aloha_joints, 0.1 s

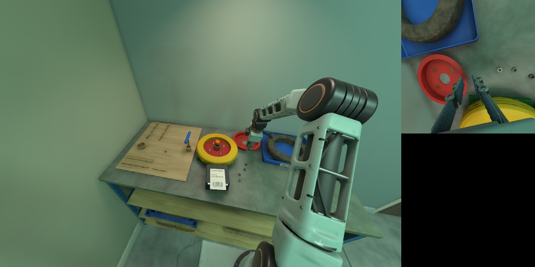R joints 16 45 19 90 -22 37 104, 637 -36 972, 21 -1 -98, -98 3 -21, 26. Torso joints 448. Base. Camera 3 151 1593, 74 14 -65, 19 -98 0
[0.287, 0.783, 0.327, 1.569, -0.380, 0.638, 1.813, 0.19, 0.448, 0.000, 0.000, 0.000]

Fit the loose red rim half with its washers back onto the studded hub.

[0.274, 0.764, 0.299, 1.633, -0.403, 0.526, 1.844, 0.19, 0.448, 0.000, 0.000, 0.000]
